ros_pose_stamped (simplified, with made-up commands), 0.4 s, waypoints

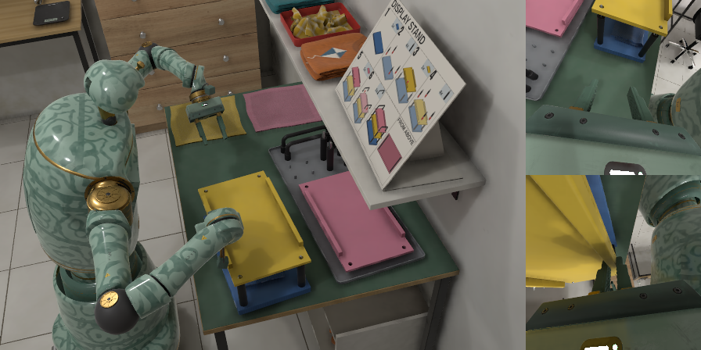R 393 -273 151, -7 69 -72, -99 -11 -1, 12. L 451 105 148, 13 -73 -67, -98 -17 0, 53. Base. Camera 364 -1288 1237, 12 73 -67, 97 -22 -7
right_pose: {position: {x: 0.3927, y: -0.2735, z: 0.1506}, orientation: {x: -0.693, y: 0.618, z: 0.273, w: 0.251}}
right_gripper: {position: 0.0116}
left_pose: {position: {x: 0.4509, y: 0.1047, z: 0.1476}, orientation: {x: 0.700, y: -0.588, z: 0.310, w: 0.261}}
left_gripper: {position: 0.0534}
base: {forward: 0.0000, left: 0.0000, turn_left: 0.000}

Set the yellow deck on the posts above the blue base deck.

right_pose: {position: {x: 0.3924, y: -0.2731, z: 0.1440}, orientation: {x: -0.694, y: 0.616, z: 0.270, w: 0.255}}
right_gripper: {position: 0.0000}
left_pose: {position: {x: 0.4508, y: 0.1048, z: 0.1476}, orientation: {x: 0.700, y: -0.588, z: 0.310, w: 0.261}}
base: {forward: -0.0001, left: -0.0001, turn_left: 0.000}
